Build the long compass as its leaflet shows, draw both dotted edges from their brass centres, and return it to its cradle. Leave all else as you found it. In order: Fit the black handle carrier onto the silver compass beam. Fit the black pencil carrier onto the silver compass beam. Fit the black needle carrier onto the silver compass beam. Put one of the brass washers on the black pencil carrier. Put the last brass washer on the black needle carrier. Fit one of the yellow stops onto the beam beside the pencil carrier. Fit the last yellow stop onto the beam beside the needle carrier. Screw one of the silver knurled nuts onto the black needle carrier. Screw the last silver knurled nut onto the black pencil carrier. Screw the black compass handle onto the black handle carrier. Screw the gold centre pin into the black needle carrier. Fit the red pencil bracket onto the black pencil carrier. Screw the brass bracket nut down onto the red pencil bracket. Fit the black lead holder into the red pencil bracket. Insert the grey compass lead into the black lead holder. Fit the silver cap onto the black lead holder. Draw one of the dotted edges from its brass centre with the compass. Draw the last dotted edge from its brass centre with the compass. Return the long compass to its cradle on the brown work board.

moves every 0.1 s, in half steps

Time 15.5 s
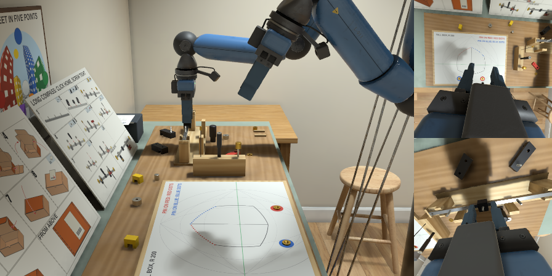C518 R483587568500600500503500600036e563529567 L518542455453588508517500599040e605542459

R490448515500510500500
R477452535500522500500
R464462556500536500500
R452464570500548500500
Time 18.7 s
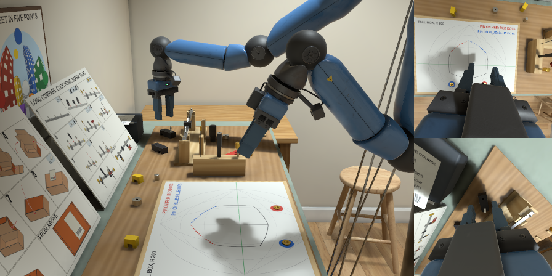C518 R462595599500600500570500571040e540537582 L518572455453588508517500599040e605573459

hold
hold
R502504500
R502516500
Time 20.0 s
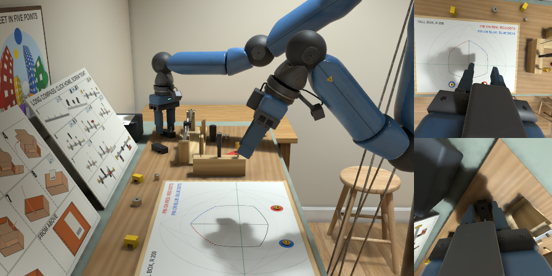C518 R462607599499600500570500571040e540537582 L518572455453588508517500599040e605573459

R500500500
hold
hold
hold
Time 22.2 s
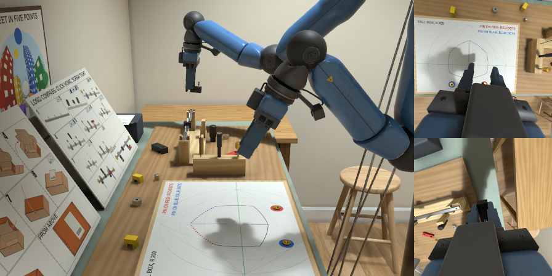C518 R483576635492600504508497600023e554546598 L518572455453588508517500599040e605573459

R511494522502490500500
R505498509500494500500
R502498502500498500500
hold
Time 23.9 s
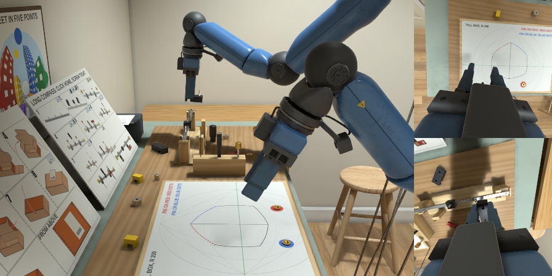C518 R484575591491600504504496600023e554546554 L516572408453588508517500599040e604573414

B500514500
hold
hold
hold
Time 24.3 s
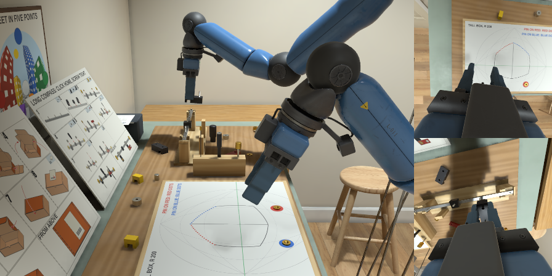C518 R484576590491600504504496600023e554546550 L516572407453588508517500599040e604573410

hold
hold
hold
R501502492499500496500 B500500500
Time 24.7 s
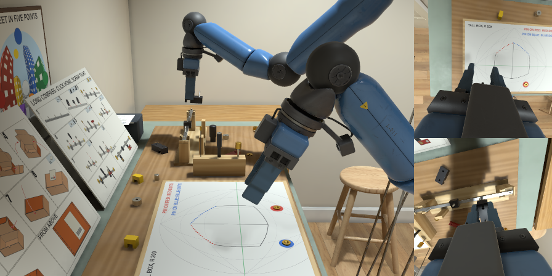C518 R484575589492600504504496600023e554546551 L516572406453588508517500599040e604573410

R501510492497500494500
R499518490495500491500
R500522486493498489500
R500516488497498492500
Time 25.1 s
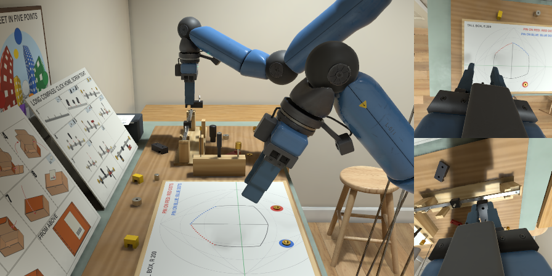C518 R484580588499600500503500600023e552544550 L516572407453588508517500599040e604573411

R499510494
R500506498
hold
hold
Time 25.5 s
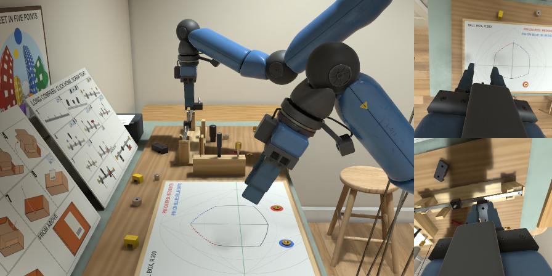C518 R484581587500600501503499600023e552544550 L516572407453588508517500599040e604573410

hold
hold
hold
hold
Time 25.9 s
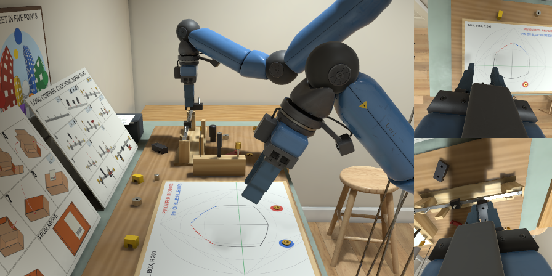C518 R484581587500600501503499600023e552544550 L516572407453588508517500599040e604573411

hold
R502504502
R501510504498500500500
R502518502
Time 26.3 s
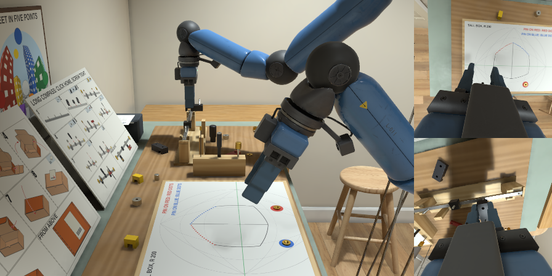C518 R484582588500600500503500600023e552544550 L516572407453588508517500599040e604573410

R500524500
R500530500
R500530500
R502526500
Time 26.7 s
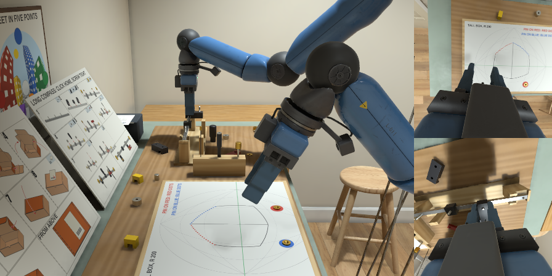C518 R484589588500600500503500600023e553545550 L516572407453588508517500599040e604573410

R502518500
R500510500
R500504498
hold
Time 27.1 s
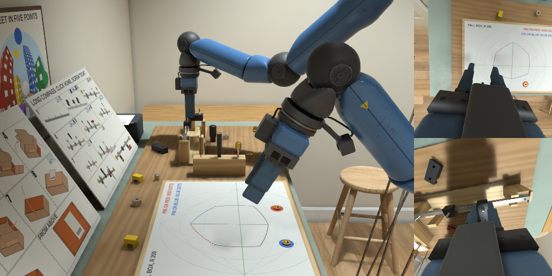C518 R485590588499600500503500600023e554546550 L517572407453588508517500599040e604573410

hold
R500510500
R500518500
R500526500
R500534500
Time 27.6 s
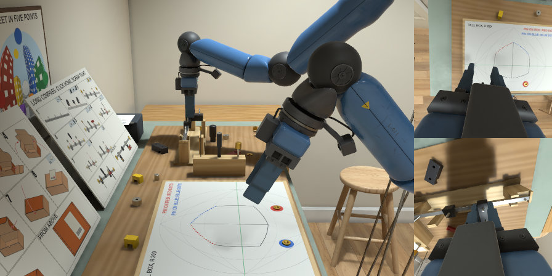C518 R484590588499600500503500600023e553546550 L517572406453588508517500599040e604572411

R500540500
R500546500498500498500
R502546500
hold
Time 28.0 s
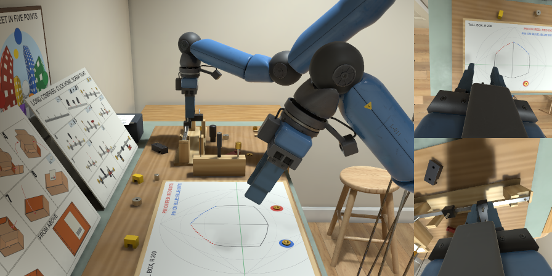C518 R484591588498600500503500600023e553545550 L517572406452588508517500599040e604572411

R502534500
R500522498
R500512498
R500504498
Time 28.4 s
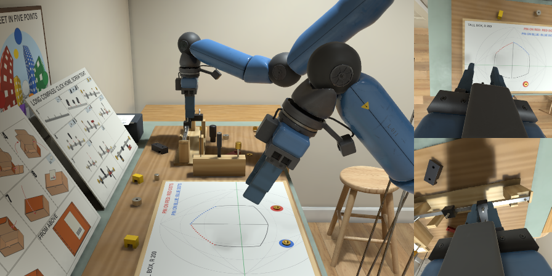C518 R484591588499600500503500600023e554546550 L517572407453588508517500599040e604573410

R502502498
hold
hold
R500500500
R500500500498500500513
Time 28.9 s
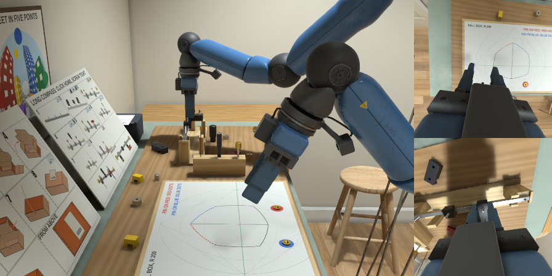C518 R484591588499600500503500600023e554546550 L516572407453588508517500599040e604573410

hold
hold
hold
hold
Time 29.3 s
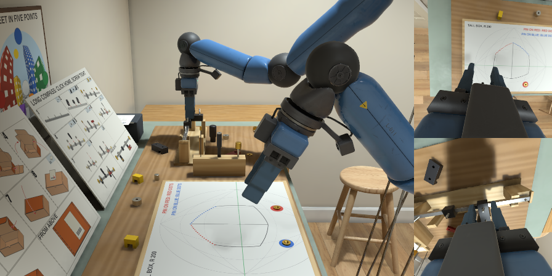C518 R484591588499600500503500600036e554546550 L516572407453588508517500599040e604573410

R500498500
hold
hold
hold
R500484500
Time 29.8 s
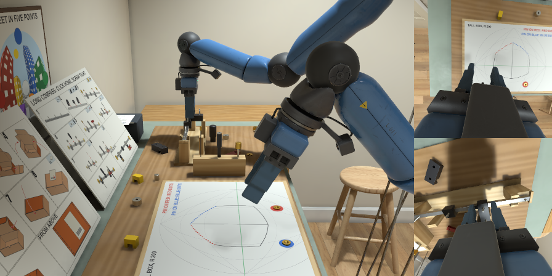C518 R484591588499600499503501600036e554546550 L516572407453588508517500599040e604573410

R500468500500500500504
R499452496500494500500
R495448489500484500500
R485464478500462500500
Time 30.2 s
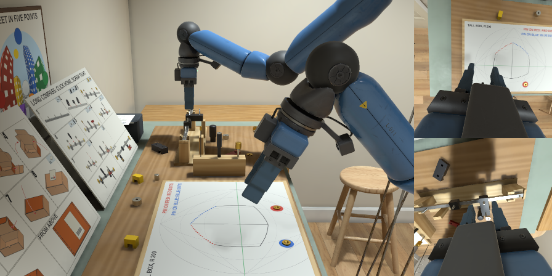C518 R484581587499600499497501600040e552544550 L516572407453588508517500599040e604573410

R477486464500440498500
R470498453500426498500
R467502449500416500500
R465500447500412500500
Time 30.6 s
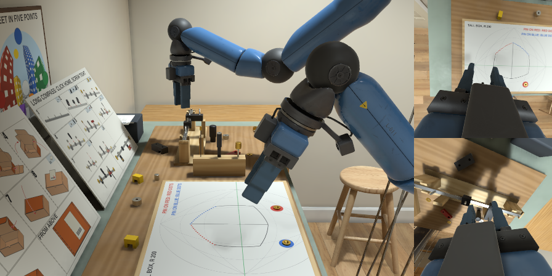C518 R478580577500600499446501584040e548542546 L516572407453588508517500599040e604573410

R467500447500412500500
R467500449500412502500
R465500449500412502500
R465502449500412500500
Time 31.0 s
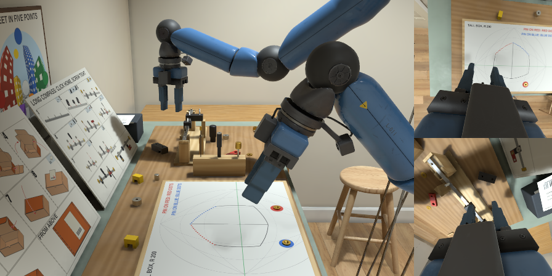C518 R470580566500600499405500532040e544540541 L516572407453588508517500599040e604573410

R468510451500418500500
R475538460500434500500
R482564473500452500500
R492574487500476502500
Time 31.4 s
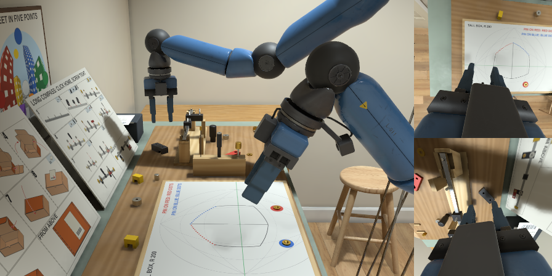C518 R464588557501600500402501481040e540538537 L516572407453588508517500599040e604573410

R499570496500492502500
R502552500
R500530500
R500514500
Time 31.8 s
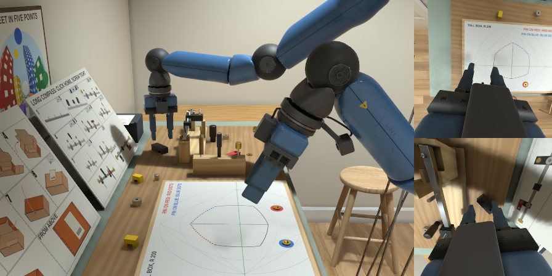C518 R464600556501600499403500478040e541538537 L516572407453588508517500599040e604573410

hold
hold
hold
hold
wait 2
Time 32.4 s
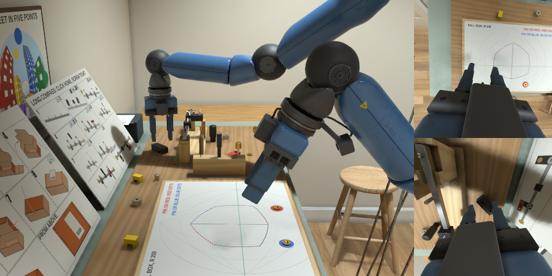C518 R464600556500600500403500478040e541538537 L516572407453588508517500599040e604573410

R500502500500488500500
R500506500500474500500
R500512500502456500500
R500516500502444500500
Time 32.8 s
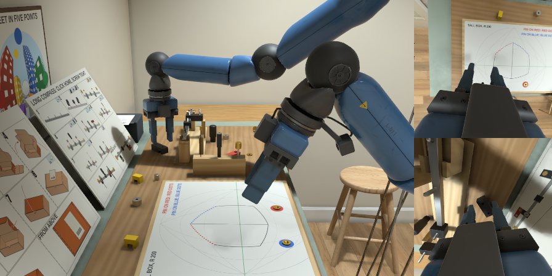C518 R464602556500600500411500454040e541538536 L516572407453588508517500599040e604573410

R502516500500448500500
R500512502500462502500
R500516502500480502500
R502518500500492500460
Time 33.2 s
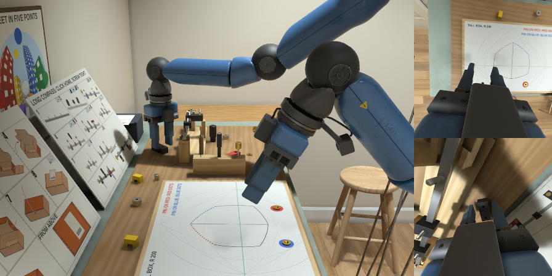C518 R464606557500600500425500434040e541538537 L516572407453588508517500599040e604573410

R500510500
hold
hold
hold
hold
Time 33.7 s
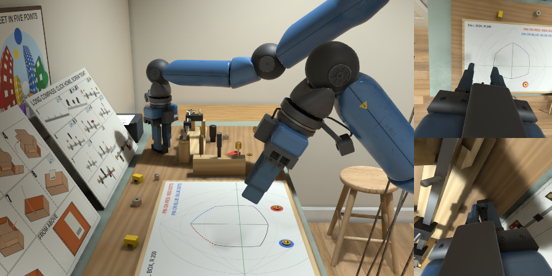C518 R464607557500600500425500434023e541538537 L516572407453588508517500599040e604573410

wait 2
R502496500 L500496500
R502482498e500484500 L500482500e500484500
R500466500e500464500 L500466500e502464500
R500454500e500454500 L502454500e500456500
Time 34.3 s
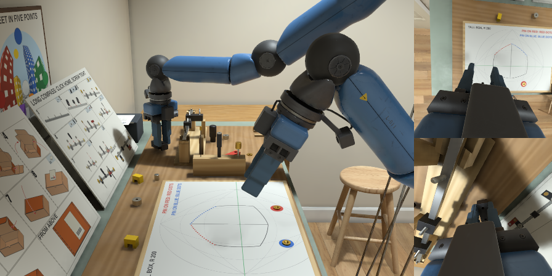C518 R464603557500600500425500434023e541534537 L516568407453588508517500599040e604569410

R502448500e502458500 L502448500e494458499
R502450500e500460500 L502450500e494458499
R500456500e500460500 L500458500e498460500
R500462500e500460500 L500464500e502460500
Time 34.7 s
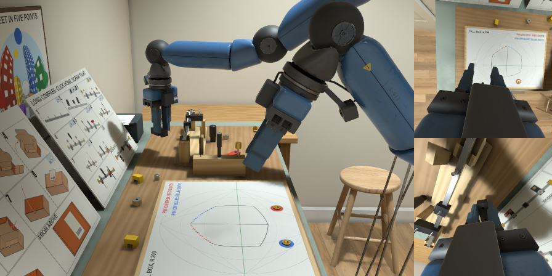C518 R464592557500600500425500434023e541525536 L516557407453588508517500599040e603559410

R500472500e498458500 L500472500e512460502
hold
hold
hold
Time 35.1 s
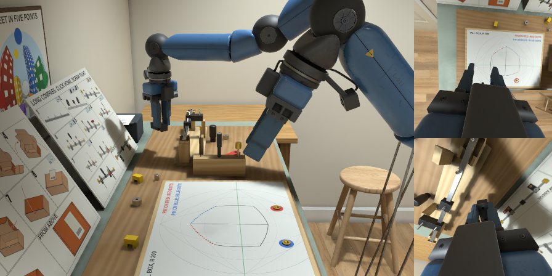C518 R464589557500600500425500434023e541520537 L517554407453588508517500599040e604554411

hold
hold
R500484498500504500500
R502470498500510500500
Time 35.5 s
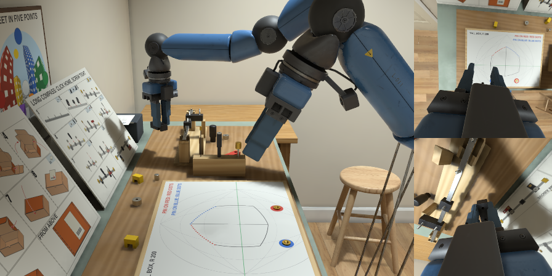C518 R464588557500600500424500435023e541520536 L516554407453588508517500599040e604555410

R511468495500528500500
R517472490500552500500
R522478489500570500500
R524484487500580500500
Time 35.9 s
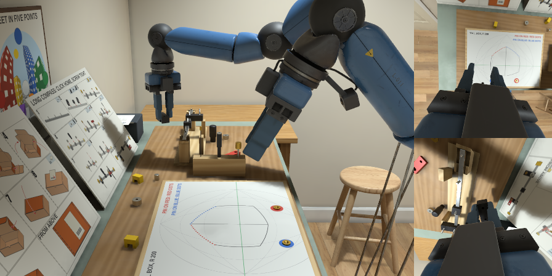C518 R467582555500600500406500466023e545525535 L516554407453588508517500599040e604554410

R524488487498584500500
R524488487498586500500
R526488487500586500500
R526486485500586500500
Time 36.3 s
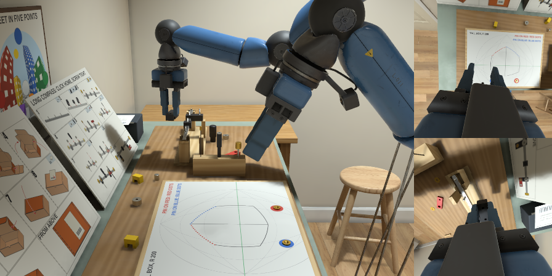C518 R473579552499600500404499529023e550530533 L516554407453588508517500599040e604554410

R526486485498586498500
R524488487498584498500
R524488487500584500500
R524488487500584500500
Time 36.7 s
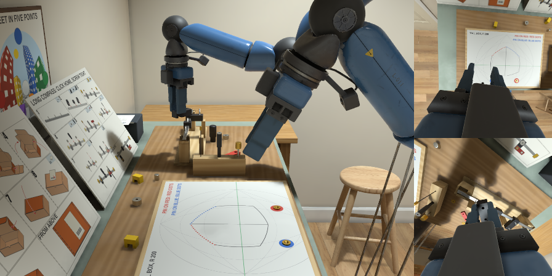C518 R478576549500600500442500581023e554534531 L516554407453588508517500599040e604554410

R524488487500582500500
R524492487500578500500
R517510490500560500500
R511526493498540500500
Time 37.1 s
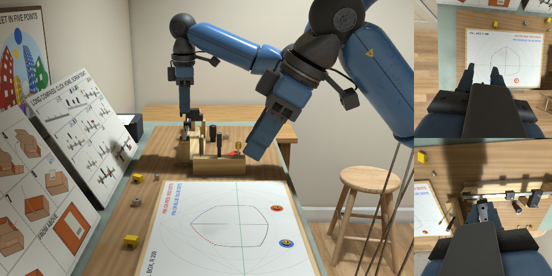C518 R483576546500600500494500600023e558538530 L516554407453588508517500599040e604554410

R506530499498520500500
R502524500500506500500
R500512500
R500504500500500500500
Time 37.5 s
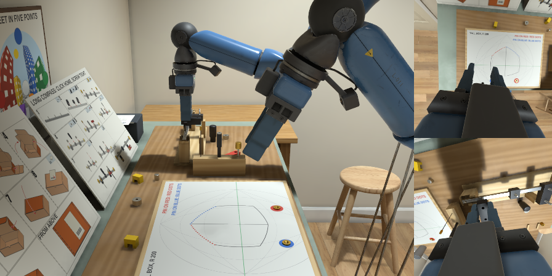C518 R483581546500600500503500600023e560539529 L516554407453588508517500599040e604554410

hold
hold
hold
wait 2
R500510500
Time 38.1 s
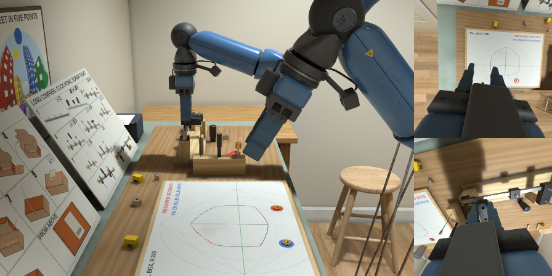C518 R483581546500600500503500600023e560539530 L516554407453588508517500599040e604554410

R500520500
R500530500
R500532500
R500530500
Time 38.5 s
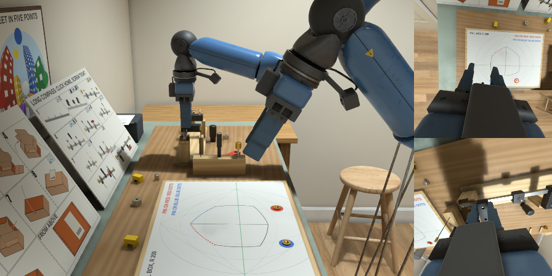C518 R483587546500600500503500600023e561539529 L516554407453588508517500599040e604554410

R500524500
hold
R500512500
R500512500500500498500
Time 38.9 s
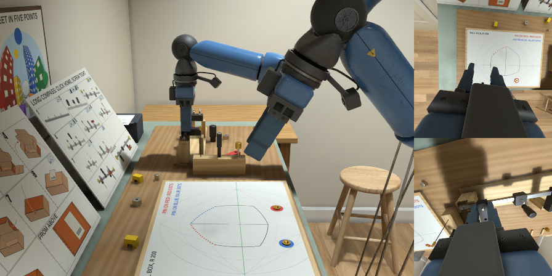C518 R483589546499600500503500600023e561539529 L517554407453588508517500599040e604554411

hold
hold
R500518500
R500526500
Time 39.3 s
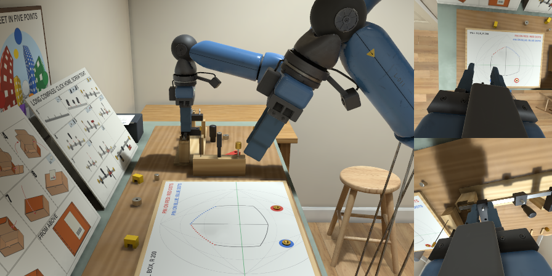C518 R483589546500600500503500600023e561539529 L517554407453588508517500599040e604554411

R500532500
R502538500
R502540500
R502544500
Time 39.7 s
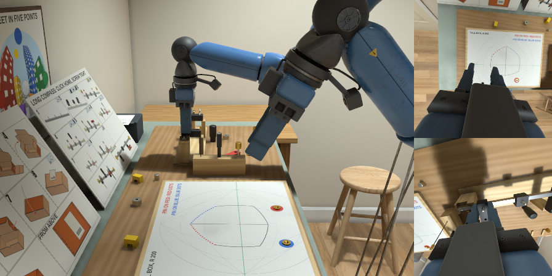C518 R483590546499600501503499600023e560539529 L517553407452588508517500599040e604554411

R502546500
hold
R502534500 L489502505
R502522500
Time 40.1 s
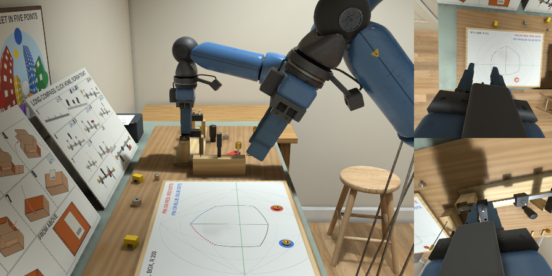C518 R483590546498600501503499600023e561539529 L518554406452588508517500599040e604554411

R502512500
R502502498
R502500498
hold
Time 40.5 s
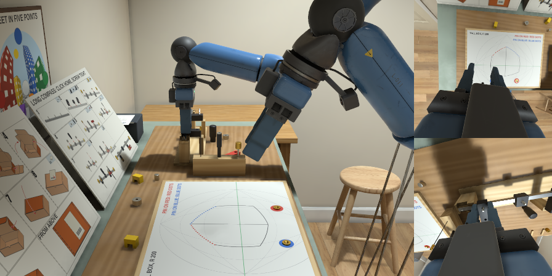C518 R483590546500600501503499600023e561540529 L516554407453588508517500599040e604555410

hold
hold
R500498500498500500513
hold
hold
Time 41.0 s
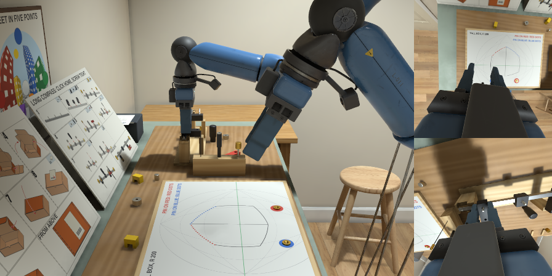C518 R483590546500600500503500600023e561540529 L516554407453588508517500599040e604555410

hold
hold
hold
hold
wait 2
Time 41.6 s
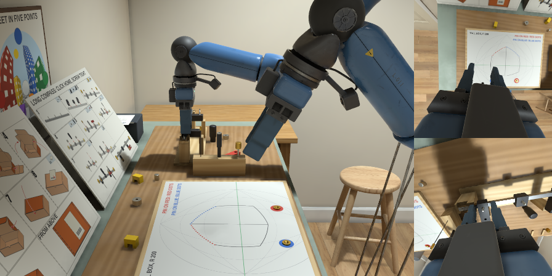C518 R483590546500600500503500600036e561540529 L516554407453588508517500599040e604554410

hold
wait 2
R500486498
R500470498
R506454501
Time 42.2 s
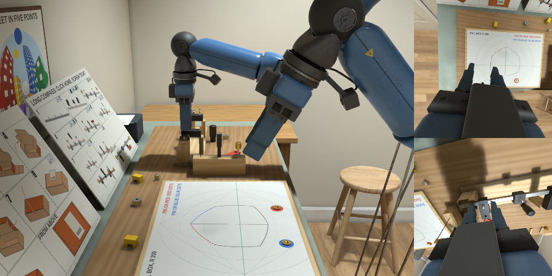C518 R483586546500600500503500600036e561539529 L516554407453588508517500599040e604554410

R520450503
R544470504
R570498504
R592520507
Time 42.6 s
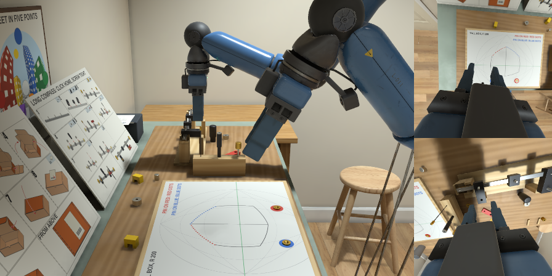C518 R495581547499600500503500600036e568543529 L516554407453588508517500599040e604554410

R606532509
R612538507
R612538507
R604542508
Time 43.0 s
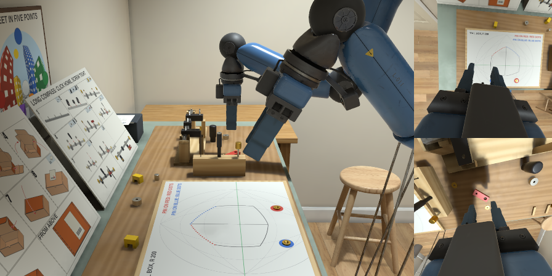C518 R519589549499600500503500600036e590552525 L516554407453588508517500599040e604554410

R590550506
R560558504
R530560502
R512548502
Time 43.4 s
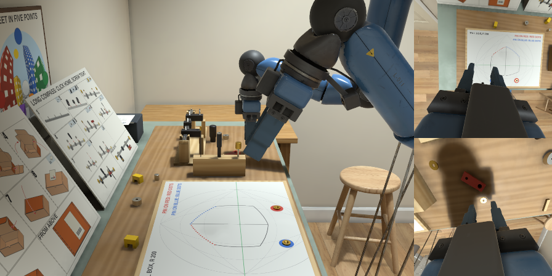C518 R531602550500600500503500600036e604554521 L517554407453588508517500599040e604554410

R502530500
R500512500
R500504500
hold
